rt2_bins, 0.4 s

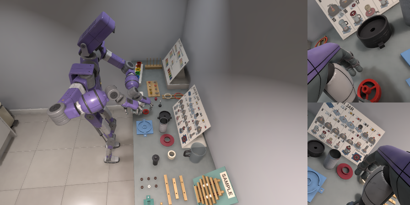R 292 -391 1192, 0 0 -100, 100 0 0, 56, tips 15 11 124, 24 82 125, 6 82 126, -10 40 66. L 400 -107 906, 0 0 -100, -100 -8 0, 59, tips 15 -10 125, 24 -83 125, 6 -84 126, -10 -40 66. Base. Camera 310 -1147 2070, 10 69 -72, 99 -10 4

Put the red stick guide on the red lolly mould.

0 128 128 128 128 128 128 107 128 128 128 128 128 128 128 128 128 128 128 128 128 128 108 128 128 128 97 128 128 128 128 128 128 128 128 128 128 128 128 128 128 128
